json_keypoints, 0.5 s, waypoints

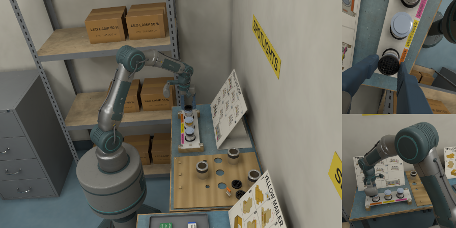R 442 328 115, -8 0 -100, -100 3 8, 49. Base. Camera 389 -1159 1183, -2 80 -60, 99 -5 -10
{"arm": {"points": [451.5, 328.9, 234.3, 476.0, 327.3, 112.0, 407.6, 329.3, 117.5]}, "base": [0.0, 0.0, 0.000]}

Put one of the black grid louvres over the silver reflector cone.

{"arm": {"points": [450.6, 329.3, 224.9, 472.6, 327.8, 102.8, 409.4, 329.7, 107.9]}, "base": [0.0, -0.2, 0.000]}
